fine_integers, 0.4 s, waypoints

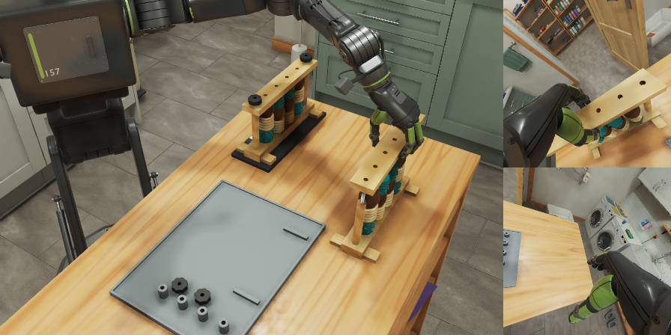R 580 -178 341, 0 0 -100, 100 0 0, 96, tips 15 -12 123, 21 106 124, 4 106 125, -13 107 122, -28 104 102. L 562 588 210, -1 0 -100, -80 -61 1, 44, tips 16 -15 124, 24 -75 125, 7 -75 125, -10 -42 56, -22 -41 51. Base. Camera 1302 27 938, -71 24 -66, 34 94 -2
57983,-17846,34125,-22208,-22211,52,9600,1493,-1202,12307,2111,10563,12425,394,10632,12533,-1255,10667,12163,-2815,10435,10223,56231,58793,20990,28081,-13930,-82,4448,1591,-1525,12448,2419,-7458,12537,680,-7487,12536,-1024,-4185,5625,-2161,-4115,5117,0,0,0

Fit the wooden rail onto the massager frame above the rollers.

57960,-17992,34106,-22206,-22207,27,9600,1492,-1201,12307,2113,10562,12425,393,10631,12533,-1256,10666,12164,-2816,10434,10224,56204,58895,20010,28193,-13806,-67,2955,1790,-3922,11946,2283,-6217,12308,630,-6342,12225,-954,-4128,5673,-2119,-4113,5105,-32,-29,3
